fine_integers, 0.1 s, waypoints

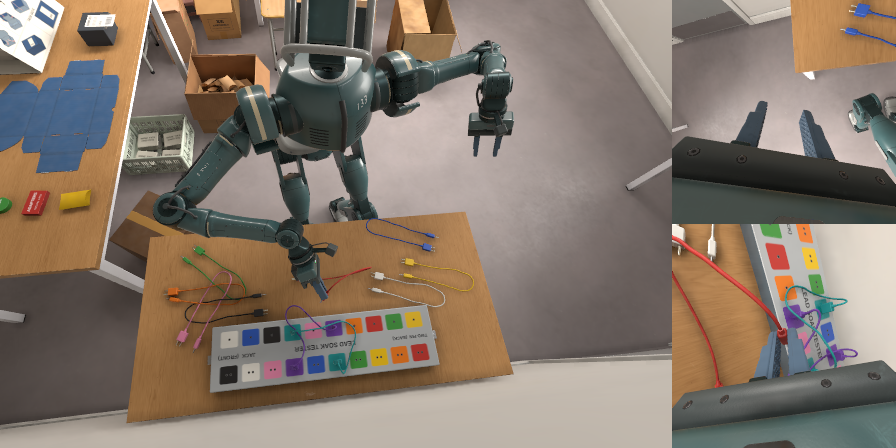R 515 -194 126, 67 18 -72, 74 -25 63, 11. L 315 398 256, 35 13 -93, -53 -79 -31, 42. Base. Camera 697 -267 1045, -37 18 -91, 36 93 4
51476,-19367,12599,20447,16914,9810,1082,31492,39751,25629,-27390,8766,-4366,4227,0,0,0

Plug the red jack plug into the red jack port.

53460,-15926,12640,23262,13550,10832,0,31394,39750,25630,-27394,8768,-4364,4227,57,-23,-2
